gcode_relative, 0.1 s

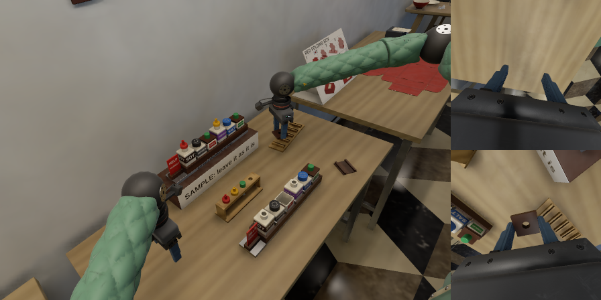R 828 -146 139, 0 0 -100, 95 -31 0, 48. L 642 455 183, 0 0 -100, -99 -16 0, 70. Camera 216 522 807, 64 -42 -64, -60 -79 -9

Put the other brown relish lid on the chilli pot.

T1 G91 G1 X-17.2 Y19.6 Z2.8 A-0.4 B0.0 C2.4 S39.4
T2 G91 G1 X-0.1 Y0.2 Z0.0
